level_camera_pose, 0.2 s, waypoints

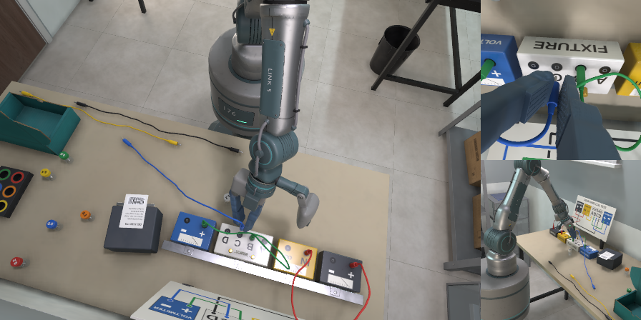R 43 729 160, -18 89 -43, 88 -6 -48, 10. Base. Camera 830, 4 91 42, 100 -4 0
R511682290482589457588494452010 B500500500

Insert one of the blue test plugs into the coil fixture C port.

R510683288482589457588494452007
